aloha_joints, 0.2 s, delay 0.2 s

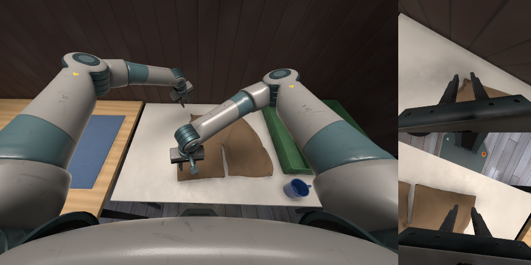R joints 82 7 -110 124 68 -73 112, 360 60 117, 1 10 -100, -16 98 9, 40. L joints 89 16 -117 70 -99 50 97, 795 87 120, 34 -7 -94, 53 -81 25, 36. Torso joints 794. Base. Head 0 54. Camera 130 1 728, 58 0 -82, 0 -100 0
[1.553, 0.274, -2.035, 1.221, -1.724, 0.874, 1.692, 0.28, 1.433, 0.124, -1.920, 2.172, 1.184, -1.277, 1.960, 0.31, 0.794, 0.000, 0.000, 0.000, -0.001, 0.950]

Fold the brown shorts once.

[1.552, 0.274, -2.035, 1.220, -1.723, 0.874, 1.692, 0.28, 1.422, 0.113, -1.913, 2.170, 1.181, -1.278, 1.985, 0.31, 0.794, 0.000, 0.000, 0.001, -0.001, 0.950]
